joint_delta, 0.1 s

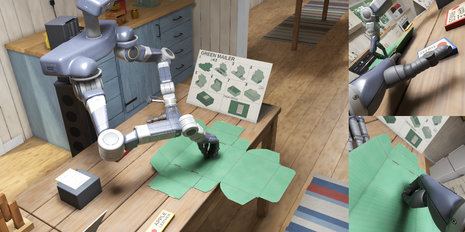R joints 46 67 -87 79 87 -56 -35, 544 -134 17, 1 1 -100, 48 87 1, 0, tips 14 46 122, 22 48 125, 6 49 125, -12 51 122, -28 53 109. L joints 61 62 -123 116 44 -26 9, 348 23 -15, 10 -23 -97, -43 87 -25, 96, tips 123 -19 41, 27 -144 96, 4 -154 102, -17 -144 99, -40 -120 89. Torso joints 481. Base. Camera 798 -1385 959, -25 83 -50, 96 26 -6

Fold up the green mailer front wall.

R499493492492494503496500t507531482i497482490m500491495r500500500l500500499 L502498503504495499501500t500500501m500500500r499496496l507495494 B500500500
